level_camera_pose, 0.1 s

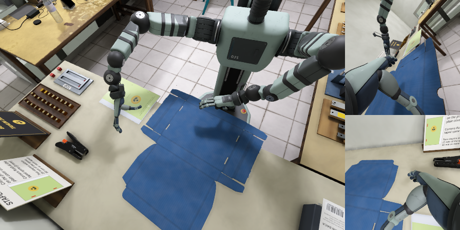R -223 672 348, 70 61 -36, -66 36 -66, 81, tips 13 -31 89, 18 110 90, 3 111 91, -11 111 88. L 149 741 442, -38 93 -1, 93 38 1, 81, tips 13 31 89, 17 -110 90, 3 -111 91, -10 -111 88. Base. Camera 1606, -6 87 48, 100 6 0
R444668337570561464434536434081t500500500i500500500m500500500r500500500 L537685360462593499593538501081t500500500i500500500m500500500r500500500 B500500500

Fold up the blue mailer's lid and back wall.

R443669335570557457430544444080
